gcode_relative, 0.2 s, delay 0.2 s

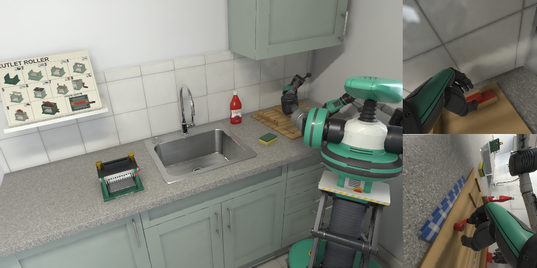R 556 219 965, 36 44 -82, -77 63 0, 22, tips 15 21 124, 15 73 125, 6 44 74, -10 40 66, -22 39 60. L 752 481 998, 31 -8 -95, -55 -83 -11, 30, tips 15 -24 124, 21 -69 125, 4 -70 125, -13 -69 122, -27 -71 109. Base. Camera -1304 28 1805, 76 46 -47, 48 -87 -7

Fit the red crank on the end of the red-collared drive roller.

T1 G91 G1 X-0.1 Y-0.4 Z-5.6 A0.0 B0.0 C0.0 S14.9
T1 M100 (thumb) 0.1 1.4 0.0
T1 M100 (index) 0.1 -2.6 0.1
T2 G91 G1 X-0.4 Y0.2 Z-5.4 A0.0 B0.0 C0.0 S20.4
T2 M100 (thumb) 0.0 -1.4 0.0
T2 M100 (index) 0.0 2.7 0.0
T2 M100 (middle) 0.0 2.2 0.0
T2 M100 (ring) 0.0 3.8 0.0
T2 M100 (little) -0.1 3.1 0.0
